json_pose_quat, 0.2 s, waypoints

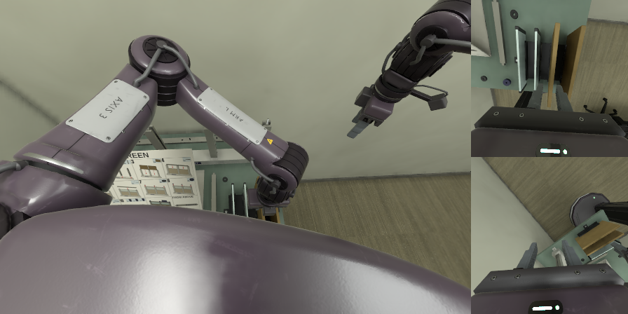R 505 -264 357, 0 0 -100, -94 34 0, 50. L 272 -47 178, 0 0 -100, 24 -97 0, 26. Base. Camera 120 15 771, 47 9 -88, 19 -98 0
{"right": {"position": [0.505, -0.264, 0.357], "rotation": [0.001, 0.576, -0.817, 0.001], "gripper": 0.050}, "left": {"position": [0.272, -0.047, 0.178], "rotation": [0.000, -0.993, -0.120, 0.001], "gripper": 0.026}, "base": [0.000, 0.000, 0.000]}

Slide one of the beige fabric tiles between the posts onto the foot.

{"right": {"position": [0.506, -0.268, 0.356], "rotation": [0.000, 0.575, -0.818, 0.000]}, "left": {"position": [0.272, -0.051, 0.177], "rotation": [0.002, -0.993, -0.120, 0.001]}, "base": [0.000, 0.000, -0.001]}
